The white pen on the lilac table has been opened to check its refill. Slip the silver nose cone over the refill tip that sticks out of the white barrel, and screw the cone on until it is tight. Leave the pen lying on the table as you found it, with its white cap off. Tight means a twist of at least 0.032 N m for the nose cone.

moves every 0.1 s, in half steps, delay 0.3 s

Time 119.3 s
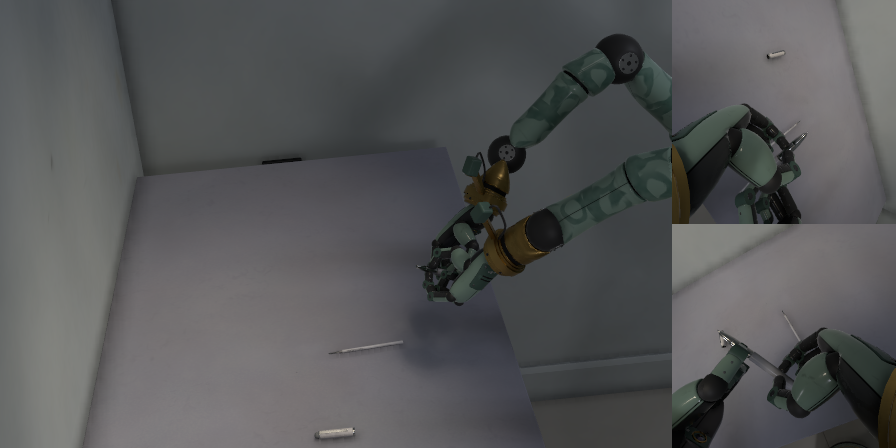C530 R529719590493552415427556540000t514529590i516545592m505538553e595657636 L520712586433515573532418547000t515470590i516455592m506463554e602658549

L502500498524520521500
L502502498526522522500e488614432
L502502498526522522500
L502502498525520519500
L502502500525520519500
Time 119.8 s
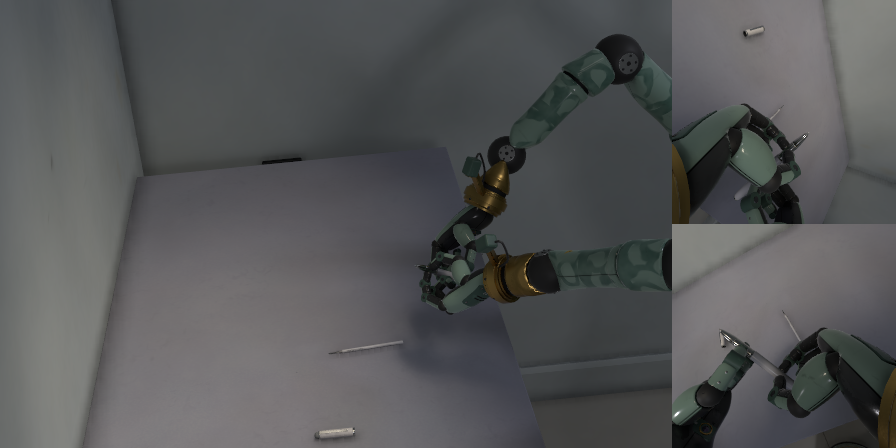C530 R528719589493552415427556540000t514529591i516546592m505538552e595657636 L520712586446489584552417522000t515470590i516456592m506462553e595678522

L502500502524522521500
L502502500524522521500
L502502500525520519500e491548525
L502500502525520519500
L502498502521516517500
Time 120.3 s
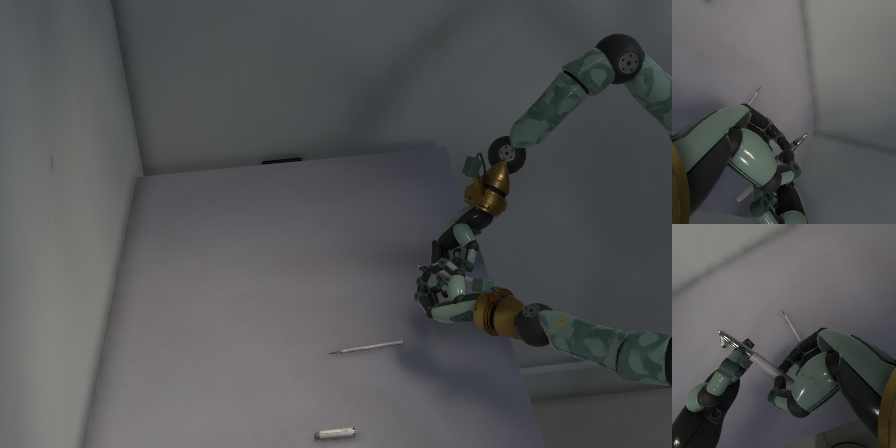C530 R528719589493552415427556540000t514529591i516545592m505538552e595657636 L520711586468461586568427492000t515470590i516456592m506462553e595704515

L504500503514512511500e488512528
L504498501507506506500
L504498501
hold
hold
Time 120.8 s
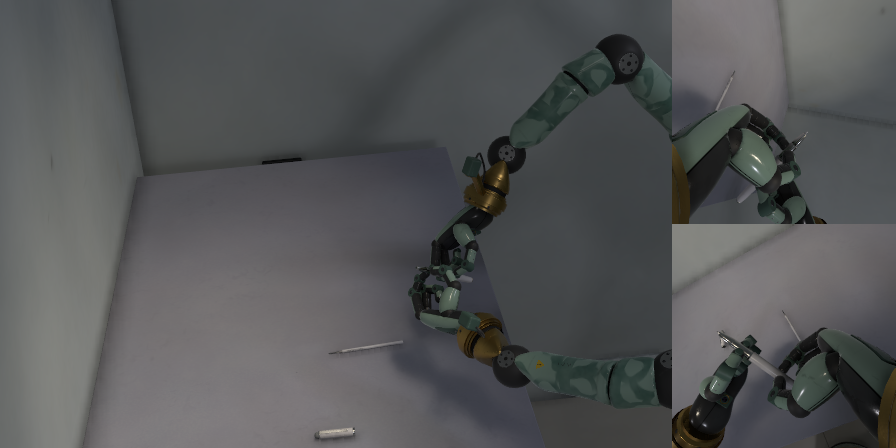C530 R528719589493552415427556540000t514529591i516545592m505538552e595657636 L520711586490441580575442467000t515470590i516456592m506462553e593713521

hold
hold
hold
hold
Rt503516491
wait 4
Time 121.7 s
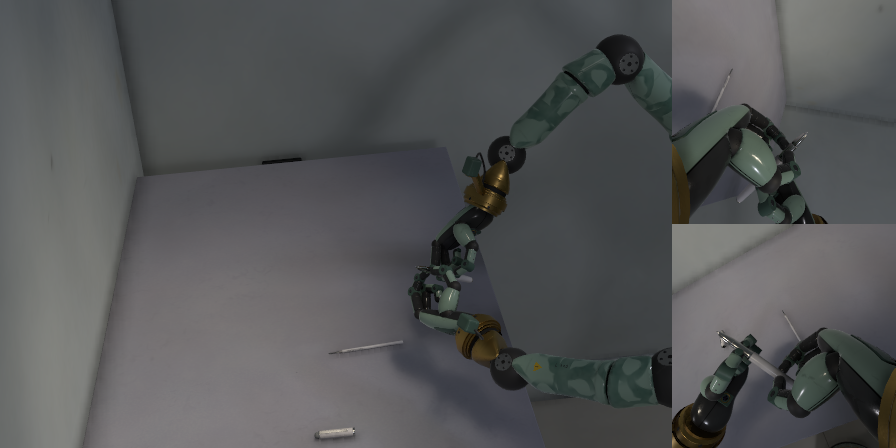C530 R528719589493552415427556540000t514529591i516545592m505538552e595658636 L520711586491440579575443466000t515470590i516456592m506462553e592713521

R503500505 L505498503
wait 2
L504498501
hold
Rt503515492i503485489 Lt501488493i502512492
Rt503514493i503486490 Lt501496498i501504498
Rt503513494i502487491 Lt500501500i500499500
Rt503512495i503488492 Lt500502500i499498500
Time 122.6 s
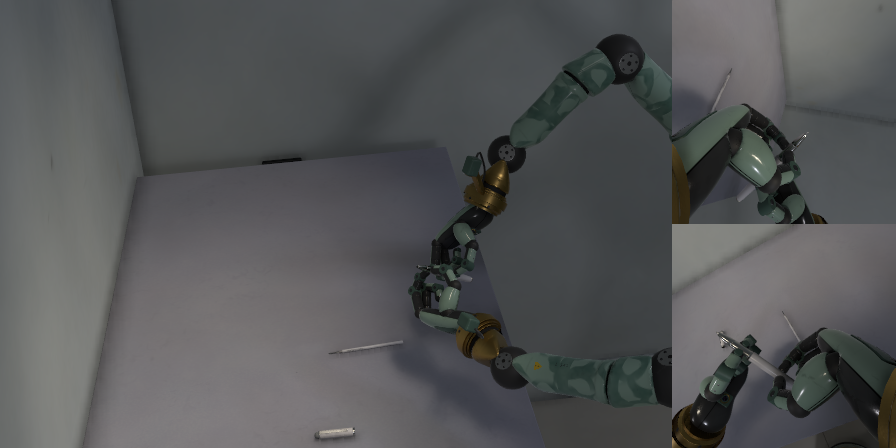C530 R528719590493552415427556540000t514529591i516545592m505538552e595657636 L521710586491440579575443466000t515470590i516456592m506462553e592713521

Rt502511495i502489492 Lt500503500i499497500
Lt500505500i499496499
Rt502510495 Lt500506500i499490499m500501504
Ri502489493 Lt500503500m500500505
Li500495500m500500505
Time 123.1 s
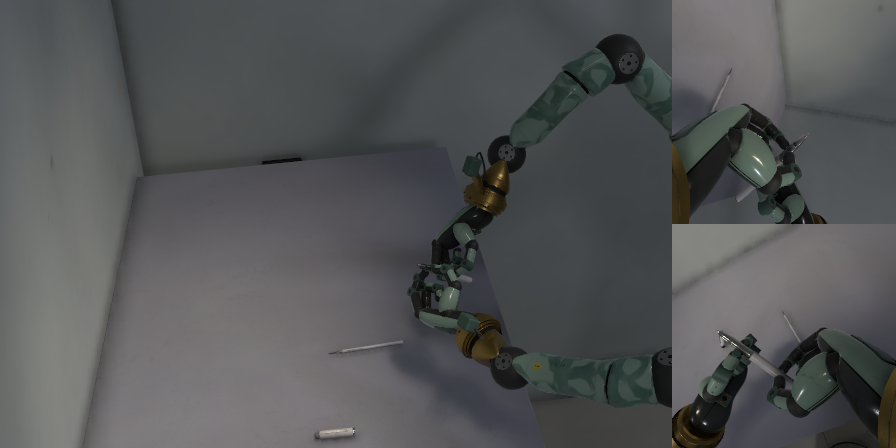C530 R529719590493552415427556540000t514529591i516545592m505538552e595657636 L521710586491440579575443466003t515473591i515453592m506462553e592713521

Li500499500m500500505
Ri502490493 Lm500501504
Lm500501504
Rt501510496
hold
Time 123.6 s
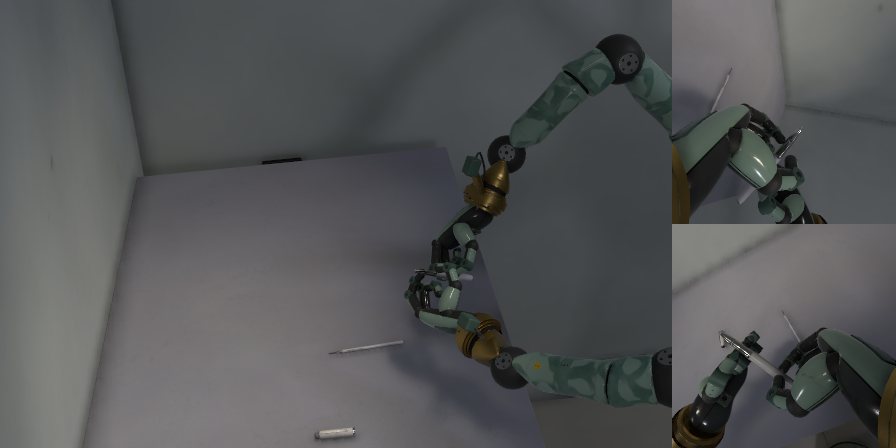C530 R529719590493552415427556540000t515529591i516545592m505538552e595657636 L521710586491440579575443466010t515477591i515444592m506463560e592713521

hold
hold
hold
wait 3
L502500500497496495500
L502502500494492491500
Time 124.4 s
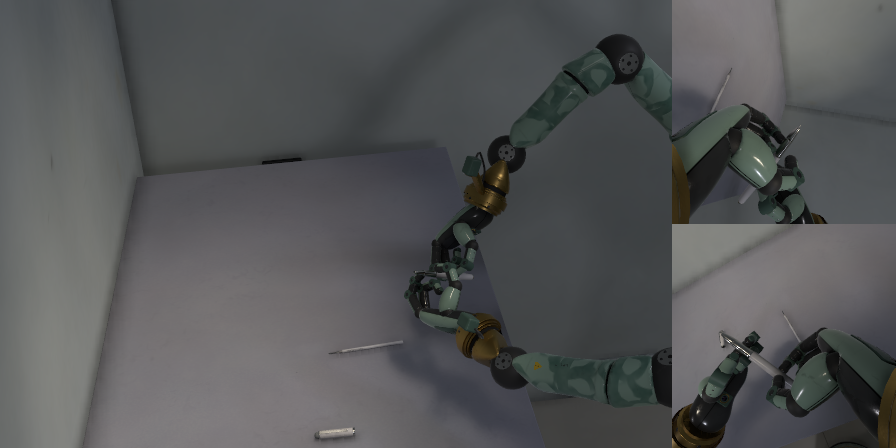C530 R529719590493552415427556540000t515529591i516545592m505538552e595657636 L521710586491440579575443466010t515477591i515444592m506464562e592713521

L504502499488488487500
L504502499483484484500
L502502500481484482500
L502502500481484482500
L504500501481484482500
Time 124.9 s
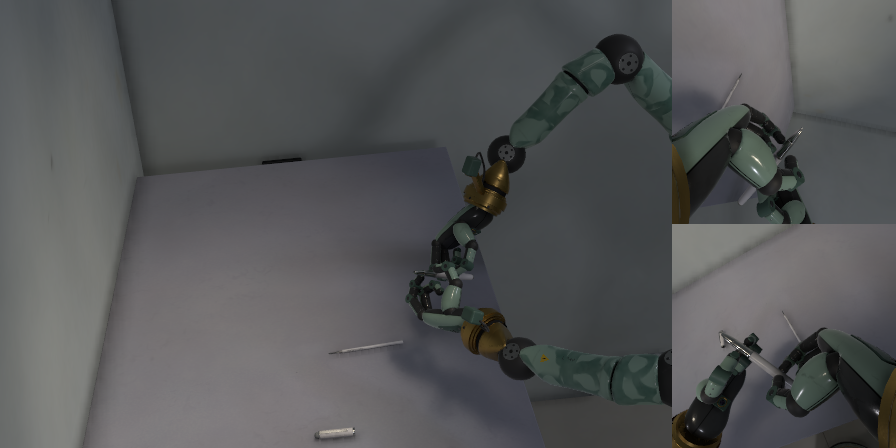C530 R528719590493552415427556540000t515529591i516545592m505538552e595657636 L520711586480447582572435475010t515477591i515444592m506464562e594711518

L506498501481484482500
L506498501481484482500
L505498503481484482500
L504498503481484482500
L504500503481486482500
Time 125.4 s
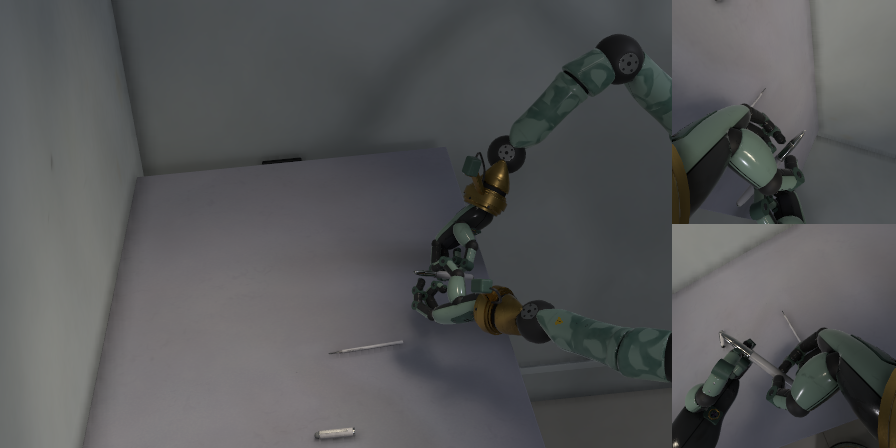C530 R528719590493552415427556540000t515529591i516545592m505538552e595658636 L519712585459467585561421499010t515477591i515444592m506464563e595701514

L505500503479486481500
L505498503479486481500
L505500503481486482500e504420560
L506500501481484482500e508424569
L504498501485486485500
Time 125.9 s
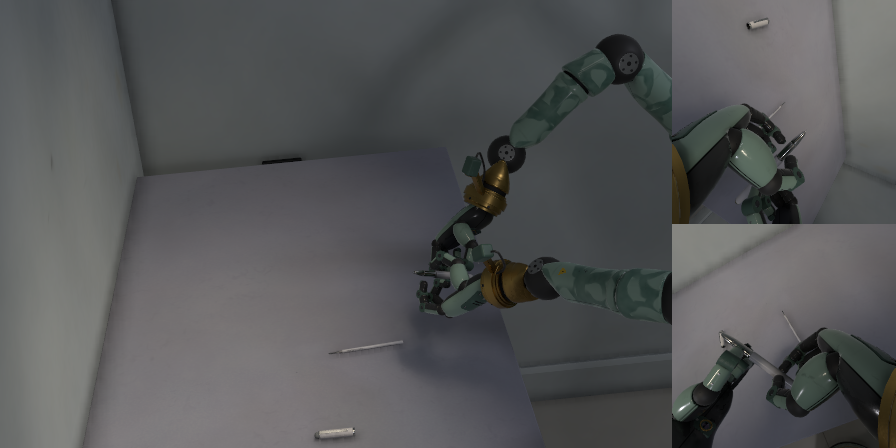C530 R528719590493552415427556540000t515529591i516545592m505538552e595658636 L519712585443491582545413522010t515477591i515444592m506464563e594683519

L504498501490492488500
R502500500 L506500501495496493500
hold
hold
hold
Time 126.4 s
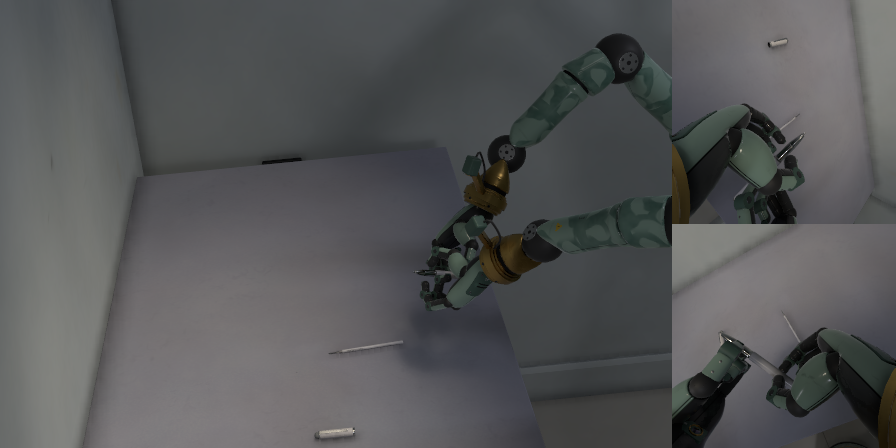C530 R529719590493552415427556540000t515529591i516545592m505538552e595657636 L519712585435510575529412538010t515477591i515444592m506464563e597666533

hold
hold
L506504501
L506504501
hold
hold
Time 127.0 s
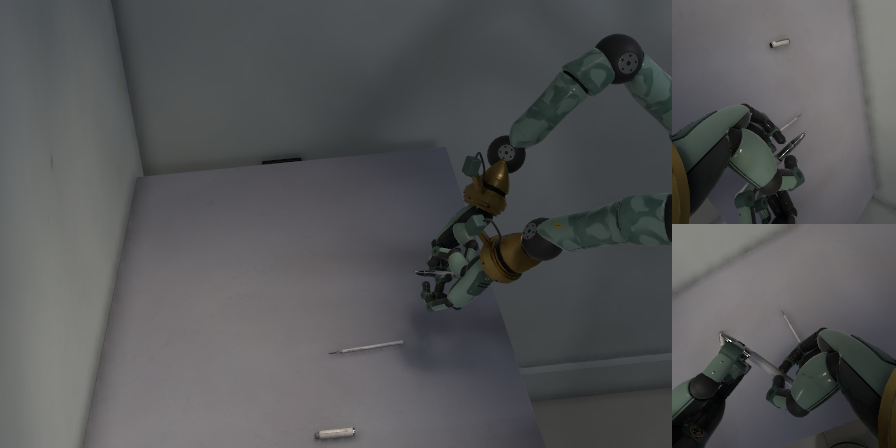C530 R528719590493552415427556540000t515529591i516545592m505538552e595657636 L519712585434511575529412538010t515477591i515444592m506464563e597666534

hold
Lt500496500i500504500
L504502501t500495500i500505500
Li500505500
Li501505500
Li501505500
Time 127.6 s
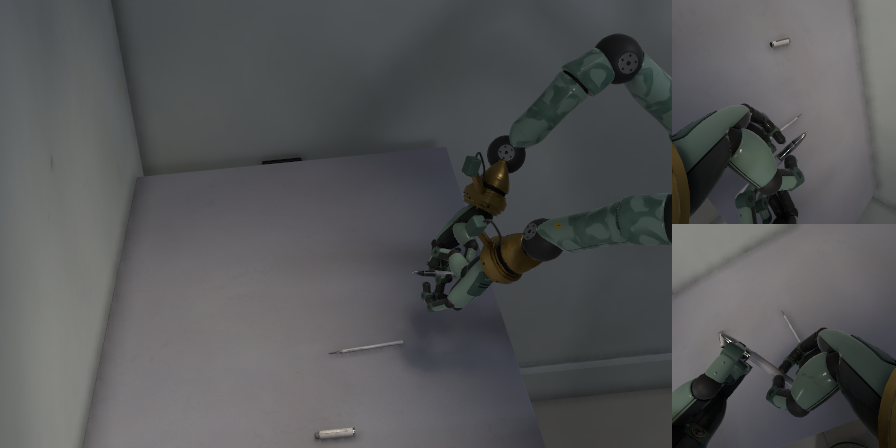C530 R528719590493552415427556540000t515529591i516545592m505538552e595657636 L519713585434511575529412538009t515476591i515445592m506464563e597666534

Lt500499500i501505500
Lt500498500i500505500
Lt500500499i500501499
Lt500497498i500503498m500500499
Lt501494496i501505496m500500497
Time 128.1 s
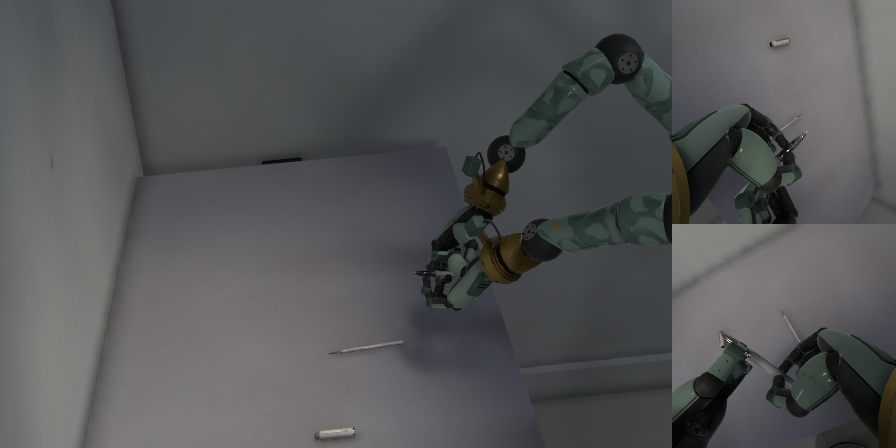C530 R528719590493552415427556540000t515529591i516545592m505538552e595657636 L519713585434511575529412538001t515472591i516453592m506464563e597666534

Lt501493496i501506496
Rt500509496 Lt501492497i501507496m500500497
Lm500500497
hold
Lt501493497m500500497
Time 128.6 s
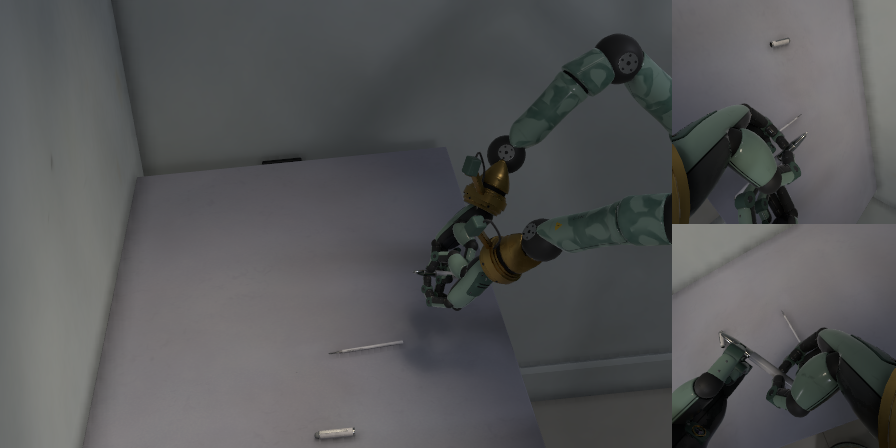C530 R528719590493552415427556540000t515529591i516545592m505538552e595657636 L519713585434511575529412538000t515471589i516454591m506464560e597666534

Rt500512494i503488491m500500501 Lt501491496i502509495
Rt501518490i504483486 Lt502485492i503515490m500500497
Rt502520488i505481484 L506502501500500502500t502482489i504518487
L506502501505504505500
L506504501511508508500t503481488i504518486m500499499
L506504501518514514500m500499499
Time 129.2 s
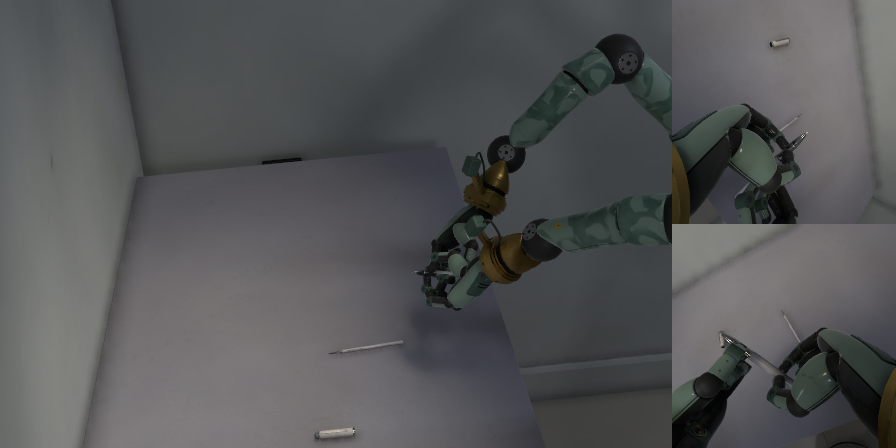C530 R528719590493552415427556540000t515529591i516545592m505538553e595657636 L519713585434511575529412538000t515470590i516455592m506464555e597666534

L504504501525516518500m500499499
L502504498528518520500
L502504498528518522500
L504502499526518522500
L504502501526518522500
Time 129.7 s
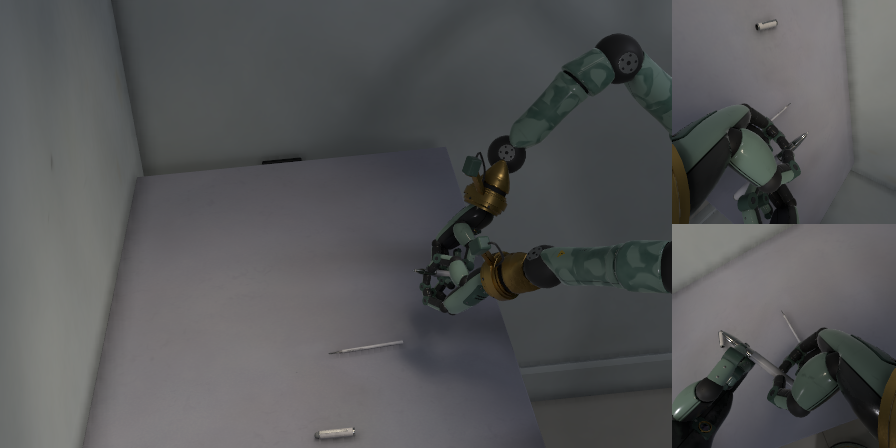C530 R529719590493552415427556540000t514529591i516545592m505538553e595657636 L519713586443491581542412520000t515470590i516455592m506462553e595676524

L502502502526518520500
L502504500526518520500
L502502500528518522500
L502502500528518520500
L504502501521514517500e491532525
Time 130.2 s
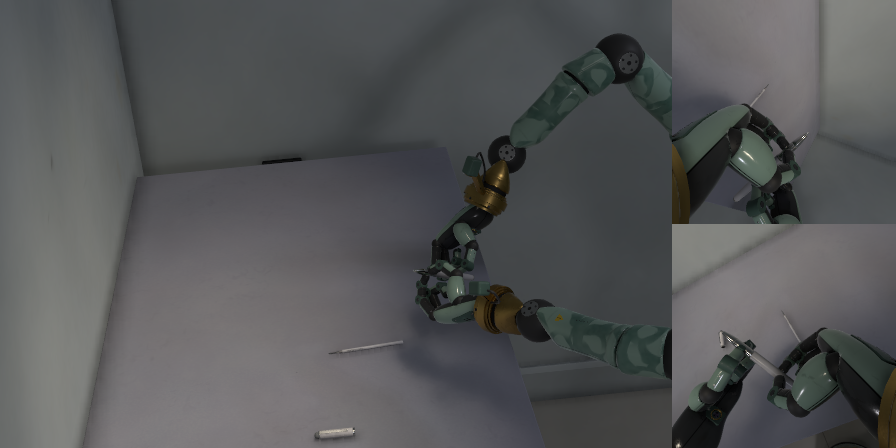C530 R528719590493552415427556540000t514529591i516545592m505538553e595657636 L519712586461461583560420490000t515470590i516455592m506462553e594700515

L504500503514510511500
L504500503509504506500
hold
hold
hold
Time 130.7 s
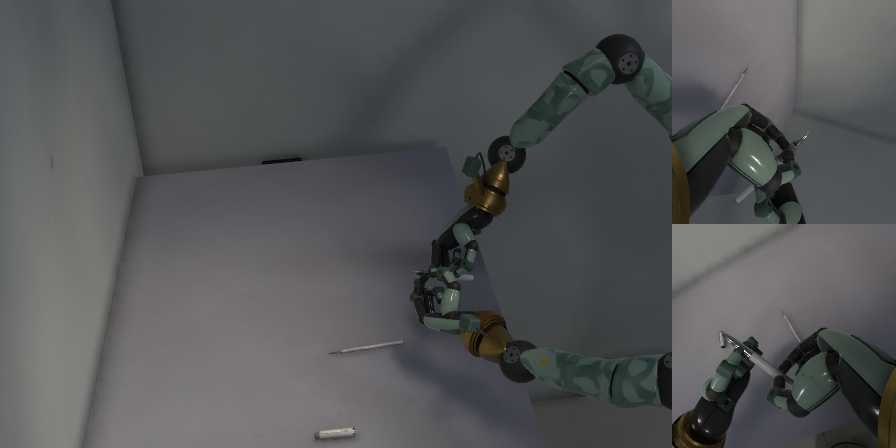C530 R528719590493552415427556540000t514529591i516545592m505538553e595657636 L520712586479440578568434468000t515470591i516455592m506462553e594712519

hold
hold
hold
L504496501
hold
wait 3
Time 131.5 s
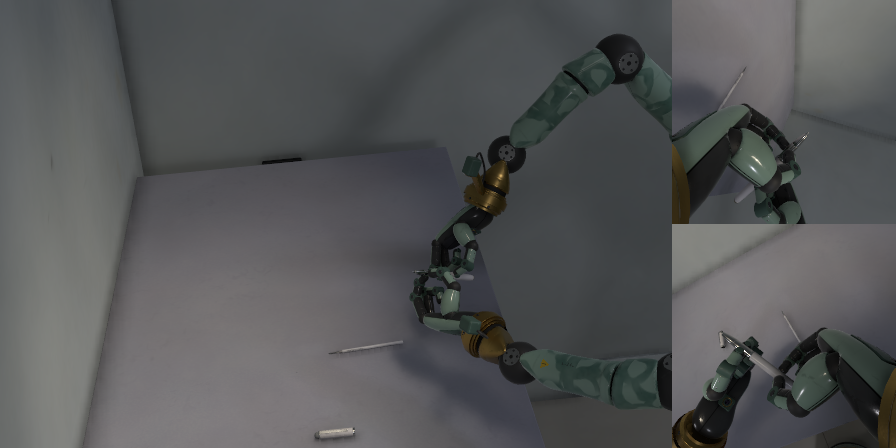C530 R528719590493552415427556540000t514529591i516545592m505538553e595657636 L520712586479440577568435467000t515470591i516455592m506462553e594713519

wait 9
Rt502518489i504483487m500500499 Lt501487493i502512493
Rt502515491i503485489 Lt500498499i500502499
Rt502514492i503487491 Lt500501500i500499500
Rt501512493i502488491 Lt500503500i499497500
Rt501511494i502488492 Lt500504499i500497499
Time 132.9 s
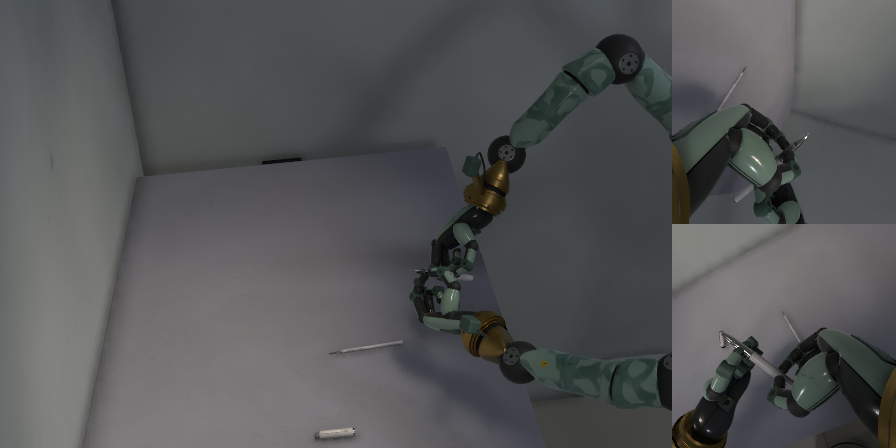C530 R528719590493552415427556540000t514529591i516545592m505538553e595657636 L520712586479440577568435467000t515470591i516455592m506462553e594713519

Rt501510495i502489493 L504500503t500506500i499493500m500500501
Lt499507500i499492500m500501505
Lt499504500m500500505
Rt501509495i502490493 Lt499500500m500500505
Lt500498500m500500505
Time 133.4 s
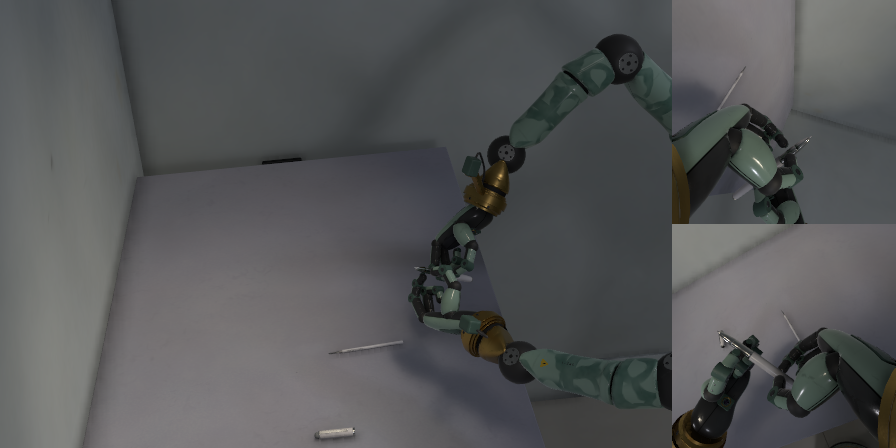C530 R528719590493552415427556540000t514529591i516545592m505538552e595657636 L520712586479440577568435467007t515476591i515449592m506462554e594713519

Rt501509496
hold
hold
hold
hold
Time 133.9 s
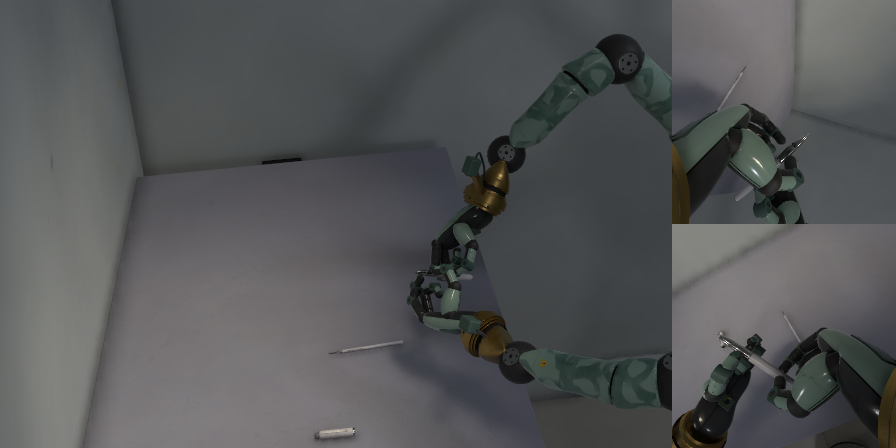C530 R528719590493552415427556540000t514529591i516545592m505538552e595657636 L520712586479440577568435467010t514477591i514445592m506463561e594713519

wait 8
L509508488
R501502506500502500500 L514518472
R494506527508506500500 L516524463
R487512550517510497500 L516528461
R479518569523514497500 L522524464495496495500
R475522581527518498500 L527514469490490490500
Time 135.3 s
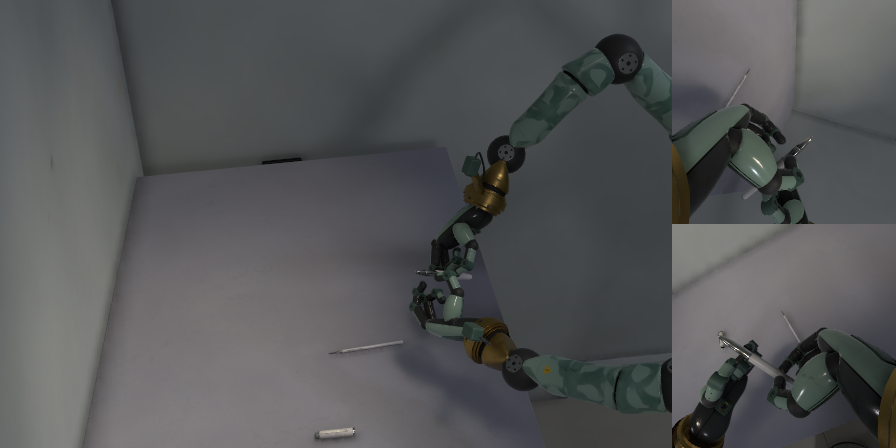C530 R528719590493552415428556540000t514529591i516545592m505538552e595658636 L521714582479440577568435467010t514477591i514444592m506463562e595714517

R476522585529520498500 L534502474485486485500
R476522587529520498500 L539494480481482482500
R474522586529518498500 L540492484479482481500
R474522586531518498500 L540492486480482479500
R474524586531520498500 L538492485480480479500
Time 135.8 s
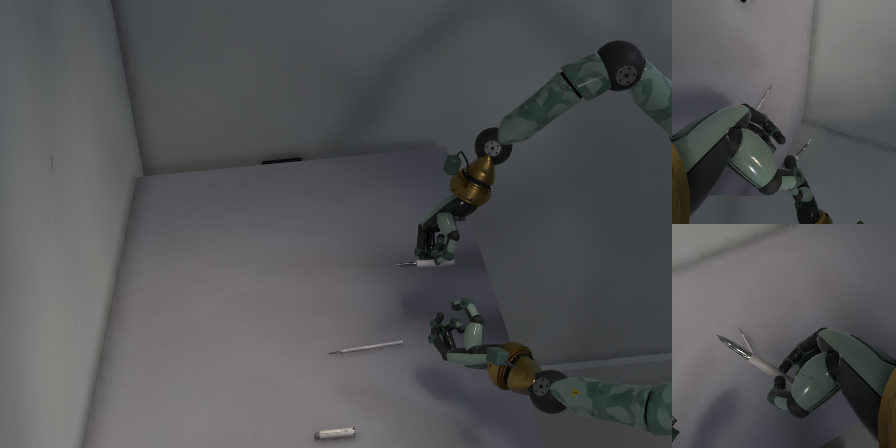C530 R522725610484569430436547561000t514529591i516545592m505538552e594659631 L526719573469447579565428477010t514477591i514444592m506463562e603713507

R472524586529520498500 L538492485480480479500
R472524586529520498500 L538492485480482479500
R474524586531520496500 L537492487480482479500
R474524586531518496500 L537492487480482479500
R474526584529518498500 L538492485480480479500
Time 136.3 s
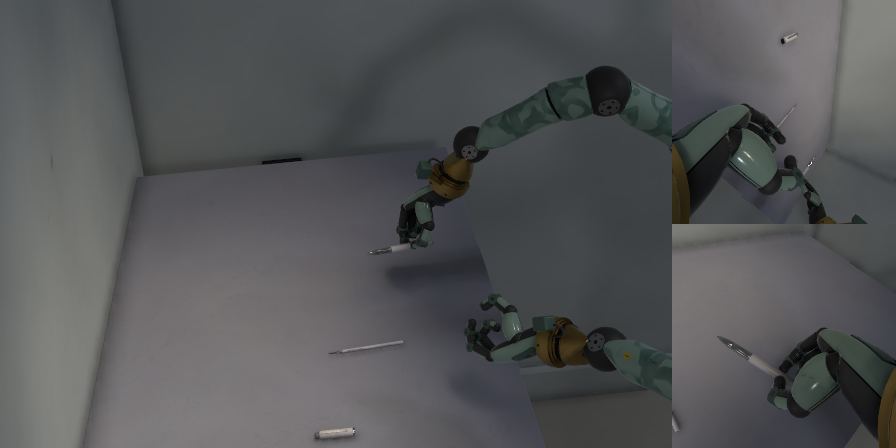C530 R513731634476586455450529582000t514529591i516545592m505538552e588667627 L536718567446471579551414504010t514477591i514444592m506463562e612705498

R478536575527518499500 L537492487482480480500
R483546562522514501500 L535490487482482480500
R492554539514508501500 L531490488481484482500
R501554516 L528492492483484482500
R503542505 L524494493487486485500
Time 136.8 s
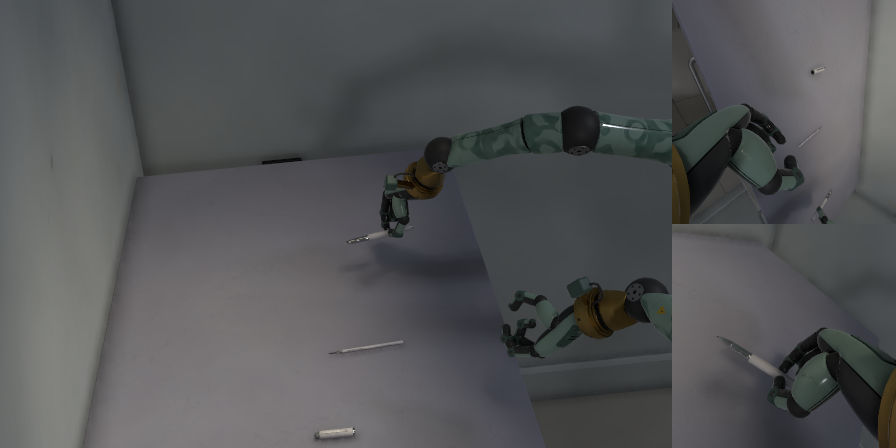C530 R505739657473595484466506594000t514529591i516545592m505538552e579684631 L546716562428498570530409528010t514477591i514444592m506463562e616696496

R506528501 L518494494490490490500
R508514500 L509496498
R506504499500500500500
hold
hold
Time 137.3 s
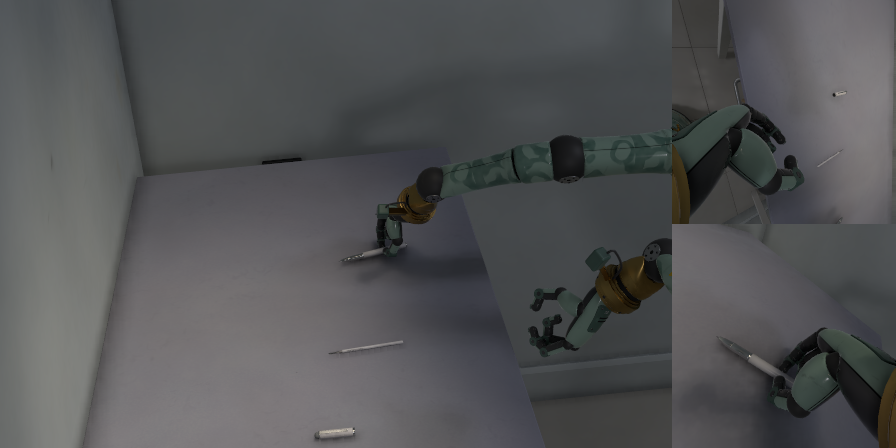C530 R503752663473596491470501595000t514529591i516545592m505538552e577697635 L553715558421519558512411544010t514477591i514444592m506463562e615690497

hold
hold
R508500500
R510500500
hold
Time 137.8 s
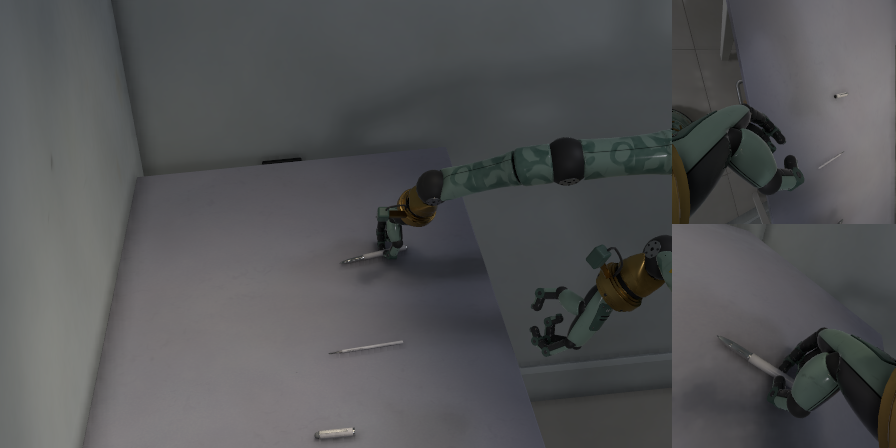C530 R503752663473596491470501595000t514529591i516545592m505538552e577698635 L553715558421519558511411545010t514477591i514444592m506463562e614689498

L502500500
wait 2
L502500502
R506502501t502507497i502493496
Rt501502499i501497499
Rt500499500i500501500
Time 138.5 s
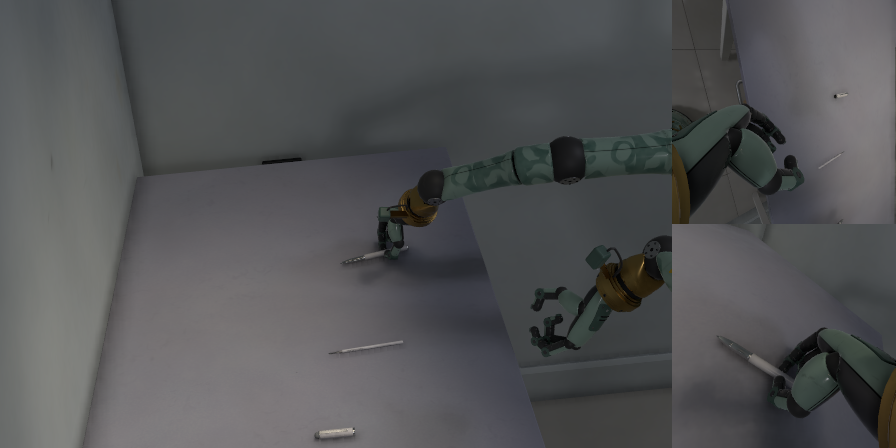C530 R503752662473596491470501595000t514529591i516545592m505538552e577697634 L553715558421519558511411545010t514477591i514444592m506463562e614689498

R506502501t499498500i498502500
Rt500497500i499503500
Rt500496501i499504500
Rt499490501i498512499m500499504
Rt499490500i498513499m500498506
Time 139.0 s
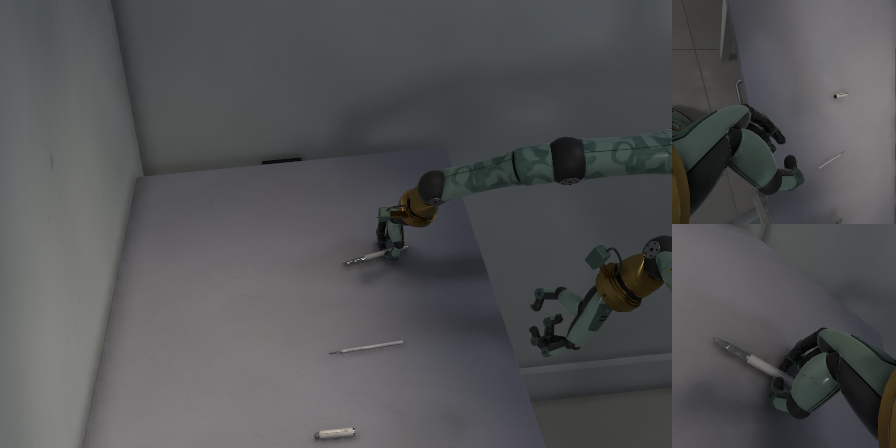C530 R503752662473596491470501595003t514527591i516547592m505538552e577697634 L552715558421519558511411545010t514477591i514444592m506463562e614689498

Rt499491499i499507499m500499506
Rt500494499i500501500m500500505
Rt500501500m500501505
Rm500500503
Rt500506500i500497499m500500499
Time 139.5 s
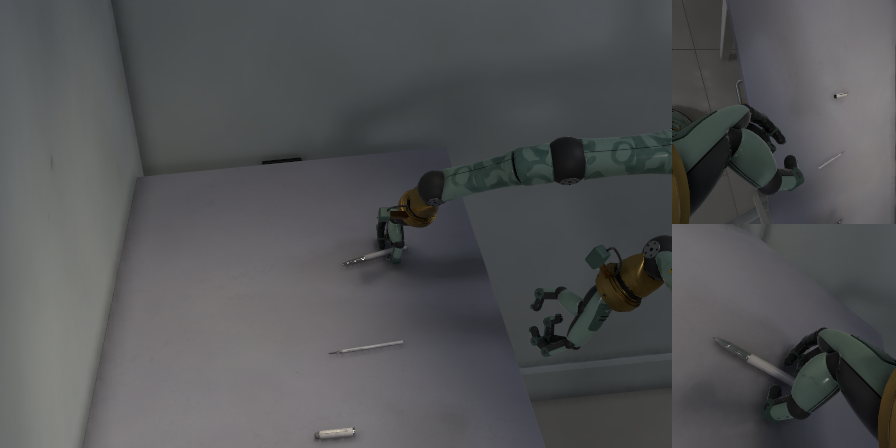C530 R503752662473596491470501595019t514516590i514559591m505536558e577697634 L552715558421519558511411545010t514477591i514444592m506463562e614689498

Ri500497499
Rt500504499i500497499m500500497
Rt501504499i501497499m500500497
Rt501500500i500502501m500500503e499498516 Le498502500
Rt500499501
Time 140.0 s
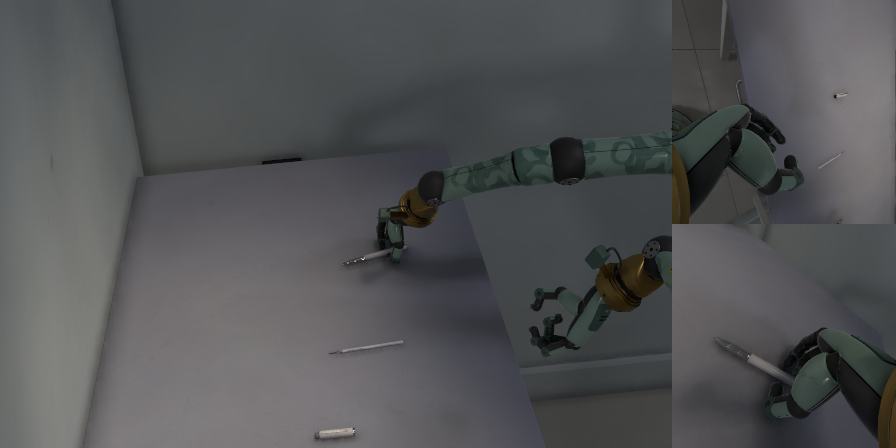C530 R503752662473596491470501595013t514520590i515556591m505537560e577697634 L552715558421519558511411545010t514477591i514444592m506463562e614689498

Re498500520
hold
Re500502520
hold
R506500499e502504521
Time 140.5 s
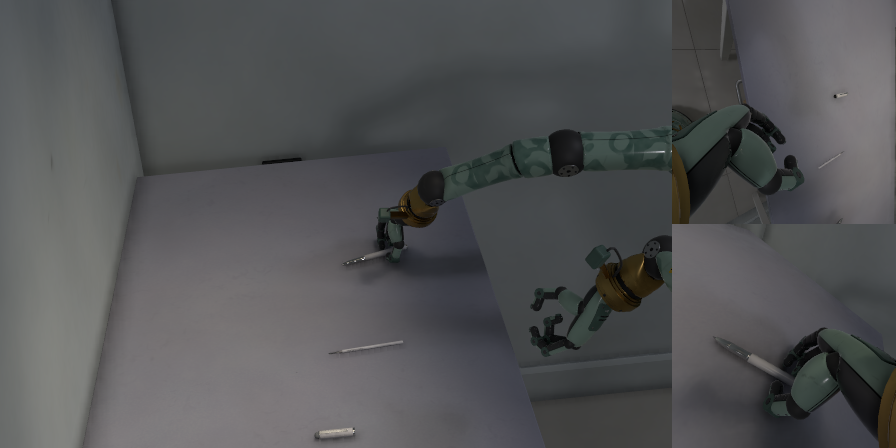C530 R503752663473596491470501595013t514521590i515557591m505536562e577695637 L552715558421519558511411545010t514477591i514444592m506463562e614689498

Re498508520
Re500510520
hold
Re498514518
Ri499501500
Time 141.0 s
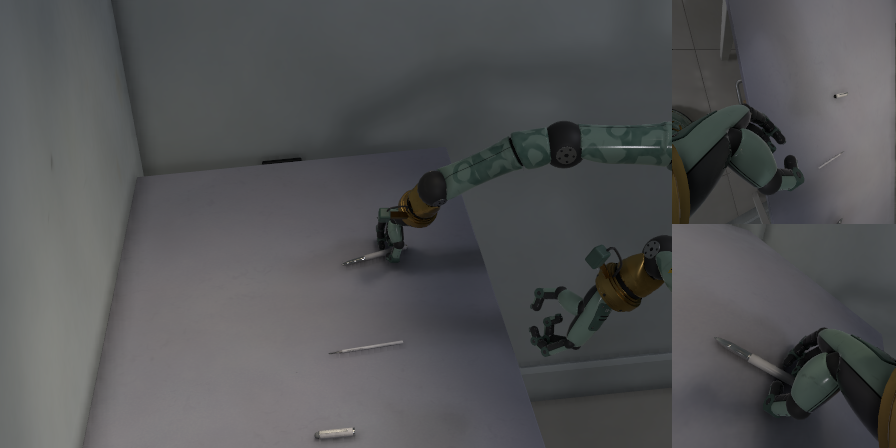C530 R503752662473596491470500595013t514521590i515557591m505537562e577694642 L552715558421519558511411545010t514477591i514444592m506463562e614689498

Re503514517
Re500518518
Re499520514
Re501520513
R506500499e500522510
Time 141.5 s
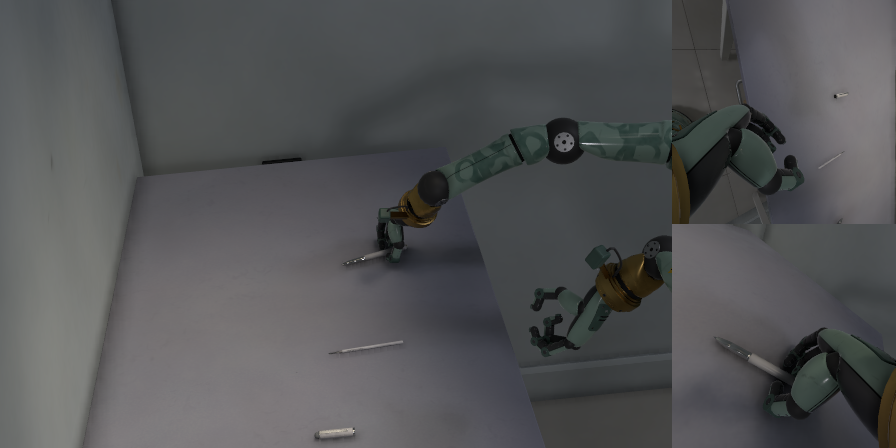C530 R503752662473596491470501595013t514521590i514558591m505537562e577695647 L552715558421519558511411545010t514477591i514444592m506463562e614689498

Re500522508
R506498499i500499500
R508480500e501504506 Le496502501
R506458499502500502500
R514448501504502511500
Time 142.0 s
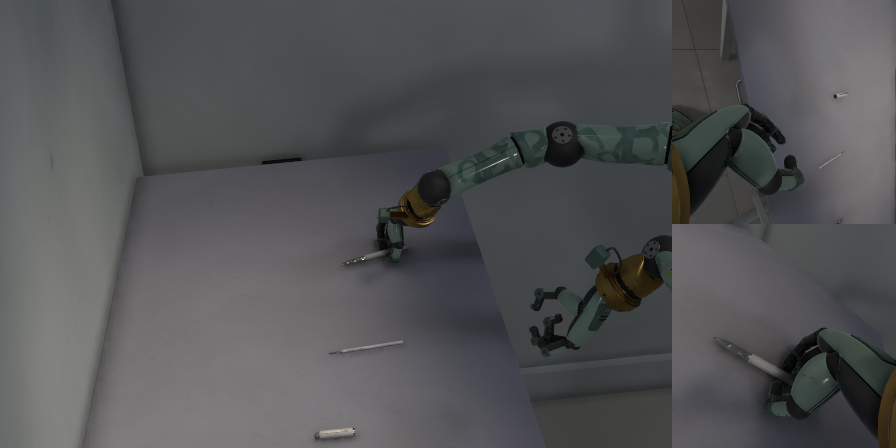C530 R503752663473596491470501595013t514521590i514558591m505537562e578698652 L552715559421519558511411545010t514477591i514444592m506463562e614690498

R525448497508504522500
R532452494510506529500
R532456494511506533500
R532458494511506533500
R530458494511508533500e514488519
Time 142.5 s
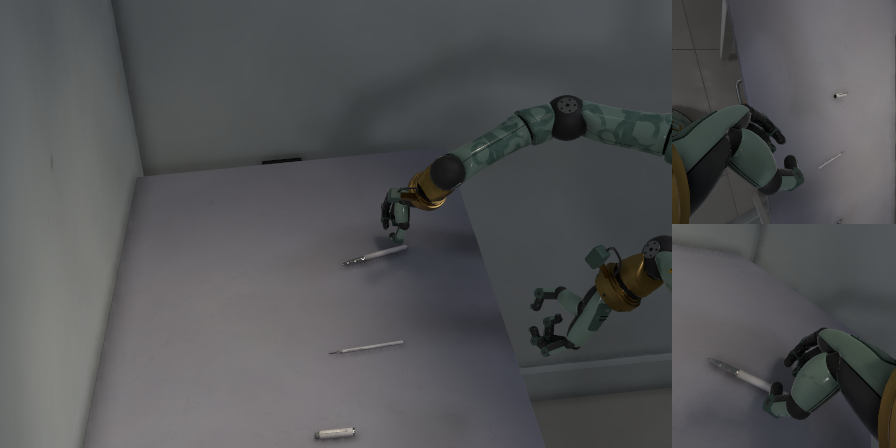C530 R506741662462592496472493596013t514521591i514557591m505537562e581691660 L552715559421519558511411545010t514477591i514444592m506463562e614690498

R528462494512508531500
R526466495510506529500
R521472496509504524500
R517480497506504518500
R510488500504504511500
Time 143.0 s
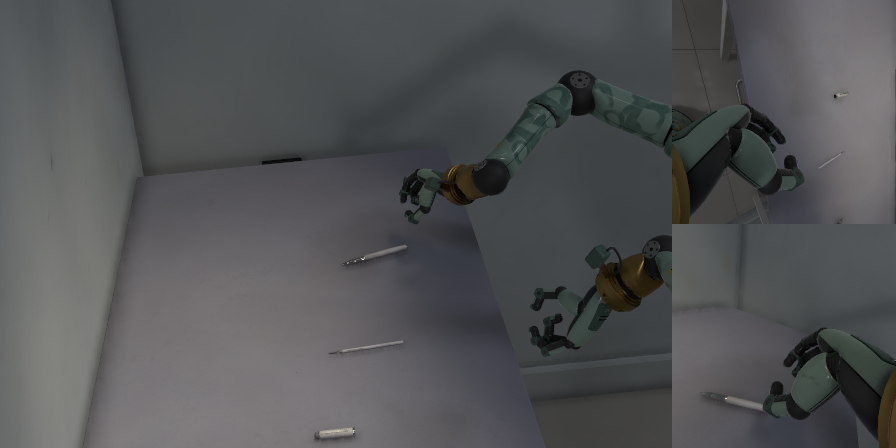C530 R513729661435576508483475595013t514521591i514557591m505537562e586684667 L552715559421519558511411545010t514477591i514444592m506463562e614690498

hold
hold
hold
hold
hold
R500498498
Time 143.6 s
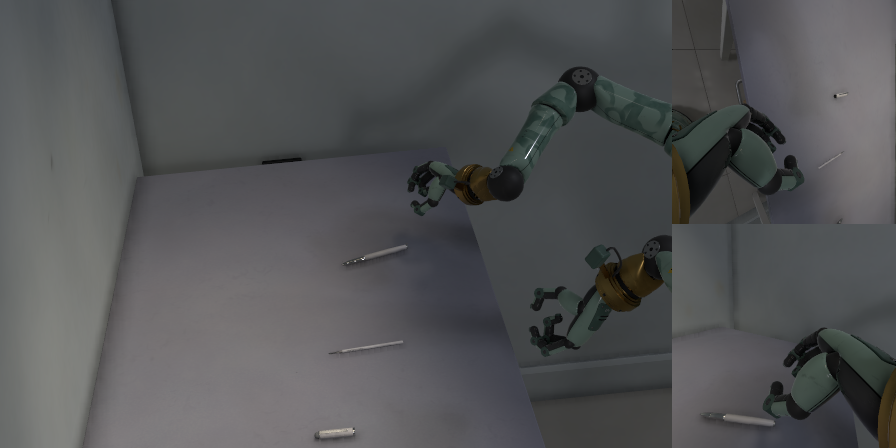C530 R515724661427567513489470595013t514521591i514557591m505537562e587683668 L552715559421519558511411545010t514477591i514444592m506463562e614690498

hold
hold
R502500500
hold
hold
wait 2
